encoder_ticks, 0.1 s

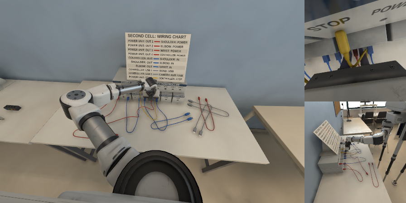R joints -59 96 106 107 -75 -61 -54, 791 61 41, 33 0 -94, 0 -100 0, 23. Torso joints 645. Base. Head 5 49. Camera 248 7 633, 66 6 -75, 9 -100 0
1381,3140,3249,3262,1193,1353,1438,23,645,0,0,2048,2106,2602

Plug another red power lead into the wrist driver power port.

1379,3141,3249,3265,1195,1353,1436,24,645,0,0,2048,2106,2602
